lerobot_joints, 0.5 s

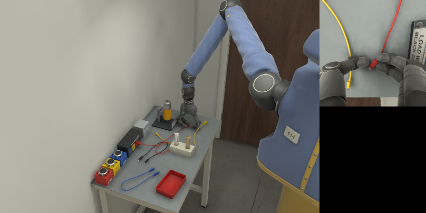R joints 52 128 -116 115 -31 4 142, -16 -799 5, -2 6 -100, 33 -94 -6, 17, tips 0 -20 159, 15 19 159, -15 19 160. Torso joints 746. Base. Camera 1133 430 1243, -50 -67 -54, -79 61 -2
{"j1.pos": 51.5, "j2.pos": 127.9, "j3.pos": -115.8, "j4.pos": 114.5, "j5.pos": -31.3, "j6.pos": 3.9, "j7.pos": 142.1, "grip.pos": 11, "thumb_x.pos": 0.0, "thumb_y.pos": -20.5, "thumb_z.pos": 158.8, "index_x.pos": 15.2, "index_y.pos": 18.6, "index_z.pos": 159.4, "middle_x.pos": -15.2, "middle_y.pos": 19.1, "middle_z.pos": 160.5, "t1.pos": 745.9, "forward.pos": 0.0, "left.pos": 0.0, "turn_left.pos": 0.0}

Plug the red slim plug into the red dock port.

{"j1.pos": 50.5, "j2.pos": 126.3, "j3.pos": -114.4, "j4.pos": 113.6, "j5.pos": -32.0, "j6.pos": 4.9, "j7.pos": 138.9, "grip.pos": 13, "thumb_x.pos": 0.0, "thumb_y.pos": -20.5, "thumb_z.pos": 158.9, "index_x.pos": 15.2, "index_y.pos": 25.3, "index_z.pos": 164.1, "middle_x.pos": -15.2, "middle_y.pos": 18.4, "middle_z.pos": 160.1, "t1.pos": 745.8, "forward.pos": 0.0, "left.pos": 0.0, "turn_left.pos": 0.0}
